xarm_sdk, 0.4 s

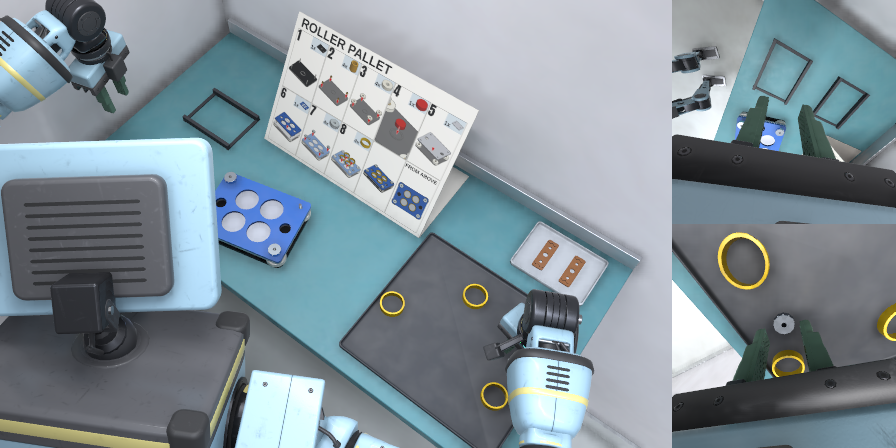R 297 -616 46, 1 1 -100, 71 71 2, 36. L 626 181 251, 1 0 -100, 97 -25 1, 35. Base. Camera -142 -366 1231, 49 9 -87, 14 -99 -2
right.set_servo_cartesian([297.1, -616.1, 45.7, 179.0, -0.1, 135.1])
right.set_gripper_position(280)
left.set_servo_cartesian([626.3, 180.6, 251.4, 179.5, 0.0, 75.2])
left.set_gripper_position(274)
base.move(0.0, 0.0, 0.0)

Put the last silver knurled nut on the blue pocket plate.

right.set_servo_cartesian([296.7, -615.1, 24.1, 179.0, -0.1, 139.6])
left.set_servo_cartesian([626.4, 180.6, 251.2, 179.5, 0.0, 75.2])
